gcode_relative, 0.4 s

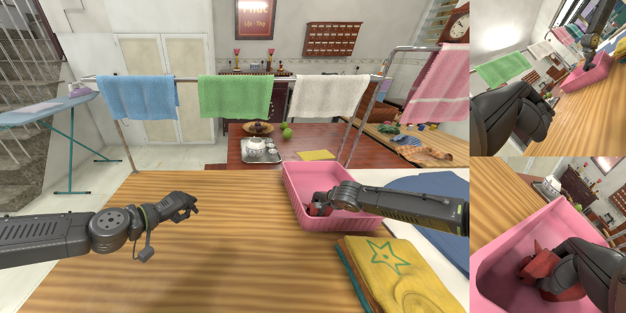R 589 -312 802, 0 0 -100, 100 0 0, 16, tips 12 19 104, 18 47 106, 3 48 105, -11 42 102, -24 43 92. L 477 115 932, 41 -42 -81, -57 57 -59, 0, tips 17 -37 68, 15 -41 105, 5 -37 62, -9 -34 56, -19 -32 50. Base. Head 0 32. Camera 143 0 1328, 85 0 -53, 0 -100 0

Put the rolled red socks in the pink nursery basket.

T1 G91 G1 X0.0 Y0.0 Z0.0 A0.0 B0.0 C0.0 S74.4
T1 M100 (thumb) 0.4 -31.4 0.7
T1 M100 (index) -0.5 39.7 -0.2
T1 M100 (middle) -0.1 34.5 1.6
T1 M100 (ring) -2.1 42.9 1.2
T1 M100 (little) -0.9 39.0 -2.7
